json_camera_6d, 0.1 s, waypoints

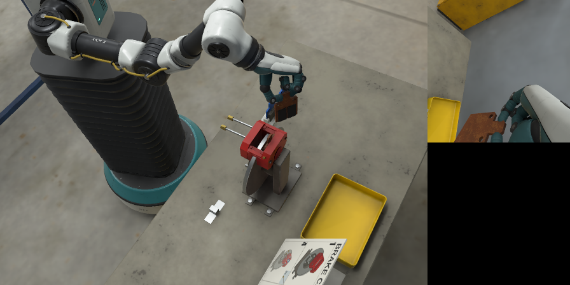R 166 -95 886, 30 81 50, 91 -40 11, 6, tips 18 32 106, 18 61 108, 7 45 63, -10 42 56, -22 41 51. Base. Camera 1950, -13 -51 -85
{"arm": {"position": [0.166, -0.095, 0.886], "rotation": [-0.285, -0.421, 0.861, 0.910, -0.400, 0.106], "gripper": 0.006, "thumb": [0.018, 0.032, 0.106], "index": [0.018, 0.061, 0.108], "middle": [0.007, 0.045, 0.063], "ring": [-0.010, 0.042, 0.056], "little": [-0.022, 0.041, 0.051]}, "base": [0.000, 0.000, 0.000]}

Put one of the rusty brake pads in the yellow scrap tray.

{"arm": {"position": [0.165, -0.097, 0.886], "rotation": [-0.290, -0.420, 0.860, 0.908, -0.404, 0.109], "gripper": 0.000, "thumb": [0.020, 0.049, 0.097], "index": [0.022, 0.044, 0.098], "middle": [0.007, 0.045, 0.063], "ring": [-0.010, 0.041, 0.057], "little": [-0.021, 0.040, 0.051]}, "base": [0.059, 0.048, -0.079]}
